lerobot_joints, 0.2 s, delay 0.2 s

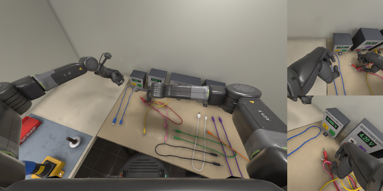R joints 73 26 -95 99 -144 68 -90, 497 -27 819, -5 14 -99, 100 -3 -5, 5, tips 17 32 106, 18 61 108, 7 44 75, -10 40 66, -22 40 59. L joints 79 44 -86 81 -79 50 -139, 547 132 911, -35 -58 -74, -93 12 34, 5, tips 17 -33 106, 18 -61 107, 6 -43 74, -10 -40 66, -22 -39 59. Torso joints 299. Base. Head 0 50. Camera 87 1 1383, 61 0 -79, 0 -100 0
{"right_j1.pos": 72.8, "right_j2.pos": 25.9, "right_j3.pos": -95.1, "right_j4.pos": 98.7, "right_j5.pos": -143.7, "right_j6.pos": 67.9, "right_j7.pos": -90.0, "right_grip.pos": 6, "right_thumb_x.pos": 17.2, "right_thumb_y.pos": 32.2, "right_thumb_z.pos": 106.4, "right_index_x.pos": 17.9, "right_index_y.pos": 61.4, "right_index_z.pos": 107.8, "right_middle_x.pos": 6.5, "right_middle_y.pos": 43.5, "right_middle_z.pos": 74.5, "right_ring_x.pos": -9.7, "right_ring_y.pos": 40.4, "right_ring_z.pos": 65.9, "right_little_x.pos": -21.7, "right_little_y.pos": 39.5, "right_little_z.pos": 59.2, "left_j1.pos": 78.6, "left_j2.pos": 43.8, "left_j3.pos": -86.0, "left_j4.pos": 81.1, "left_j5.pos": -79.5, "left_j6.pos": 50.3, "left_j7.pos": -139.2, "left_grip.pos": 5, "left_thumb_x.pos": 17.5, "left_thumb_y.pos": -32.7, "left_thumb_z.pos": 106.5, "left_index_x.pos": 18.2, "left_index_y.pos": -61.4, "left_index_z.pos": 107.4, "left_middle_x.pos": 6.2, "left_middle_y.pos": -43.3, "left_middle_z.pos": 74.4, "left_ring_x.pos": -9.9, "left_ring_y.pos": -39.8, "left_ring_z.pos": 66.4, "left_little_x.pos": -21.6, "left_little_y.pos": -39.0, "left_little_z.pos": 59.4, "t1.pos": 299.2, "forward.pos": 0.0, "left.pos": 0.0, "turn_left.pos": 0.0, "pan.pos": 0.1, "tilt.pos": 50.0}

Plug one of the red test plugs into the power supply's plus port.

{"right_j1.pos": 71.1, "right_j2.pos": 26.3, "right_j3.pos": -96.0, "right_j4.pos": 101.0, "right_j5.pos": -146.5, "right_j6.pos": 68.9, "right_j7.pos": -87.3, "right_grip.pos": 5, "right_thumb_x.pos": 17.0, "right_thumb_y.pos": 32.2, "right_thumb_z.pos": 106.5, "right_index_x.pos": 18.0, "right_index_y.pos": 60.9, "right_index_z.pos": 108.3, "right_middle_x.pos": 6.5, "right_middle_y.pos": 43.7, "right_middle_z.pos": 74.7, "right_ring_x.pos": -9.7, "right_ring_y.pos": 40.4, "right_ring_z.pos": 66.1, "right_little_x.pos": -21.2, "right_little_y.pos": 39.7, "right_little_z.pos": 58.7, "left_j1.pos": 78.6, "left_j2.pos": 43.8, "left_j3.pos": -86.0, "left_j4.pos": 81.0, "left_j5.pos": -79.5, "left_j6.pos": 50.3, "left_j7.pos": -139.2, "left_grip.pos": 5, "left_thumb_x.pos": 17.5, "left_thumb_y.pos": -32.8, "left_thumb_z.pos": 106.5, "left_index_x.pos": 18.1, "left_index_y.pos": -61.5, "left_index_z.pos": 107.5, "left_middle_x.pos": 5.4, "left_middle_y.pos": -43.4, "left_middle_z.pos": 74.3, "left_ring_x.pos": -10.0, "left_ring_y.pos": -39.7, "left_ring_z.pos": 66.5, "left_little_x.pos": -21.2, "left_little_y.pos": -39.0, "left_little_z.pos": 59.7, "t1.pos": 299.1, "forward.pos": 0.0, "left.pos": 0.1, "turn_left.pos": 0.0, "pan.pos": 0.1, "tilt.pos": 50.0}
